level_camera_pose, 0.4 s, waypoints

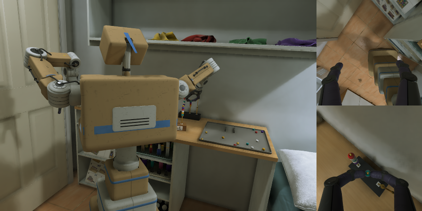R 280 385 1670, -20 82 53, 94 0 35, 9, tips 0 -16 130, 0 9 130. L -494 385 1252, 0 100 0, 91 0 41, 126, tips 0 75 146, 0 -74 147. Base. Camera 521, 1 25 97, 100 -5 0
R570596668480582553594500535009t500500500i500500500 L377596563500600500591500541126t500500500i500500500 B500500500

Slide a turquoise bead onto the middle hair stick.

R570596668480582553594500535022t500492501i500509500
